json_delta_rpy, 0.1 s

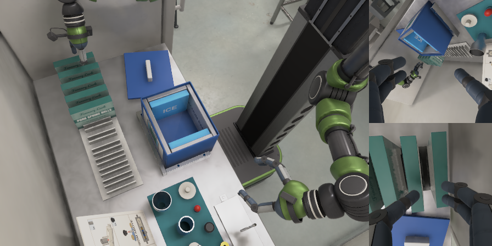R 674 -314 1009, 12 -12 -99, -1 -99 12, 33, tips 0 -26 146, 12 25 147, -12 25 147. L 391 321 1124, 27 -78 -56, 77 52 -36, 74, tips 0 46 146, 12 -45 147, -12 -45 147. Base. Camera 692 403 1823, -26 -37 -89, -90 43 9

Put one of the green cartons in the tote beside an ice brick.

{"right": {"position": {"x": 4.8, "y": -5.1, "z": -0.5}, "rotation": {"roll": 0.8, "pitch": 0.0, "yaw": 0.2}, "grip": 0.27}}
